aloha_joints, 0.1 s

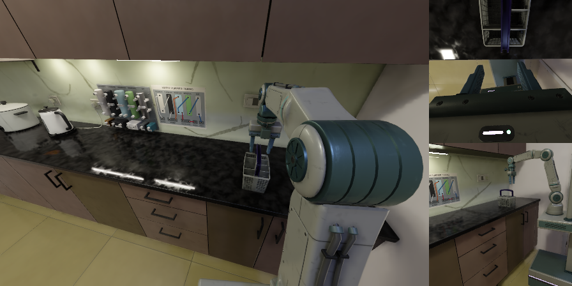R joints -16 10 -18 88 3 83 3, 508 0 1125, 0 1 -100, -10 -100 -1, 58. Torso joints 437. Base. Camera 12 156 1469, 84 6 -54, 7 -100 0
[-0.271, 0.168, -0.321, 1.542, 0.060, 1.445, 0.045, 0.53, 0.437, 0.000, 0.000, 0.000]

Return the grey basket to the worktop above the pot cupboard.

[-0.279, 0.144, -0.317, 1.564, 0.052, 1.450, 0.057, 0.53, 0.437, 0.000, 0.000, 0.000]
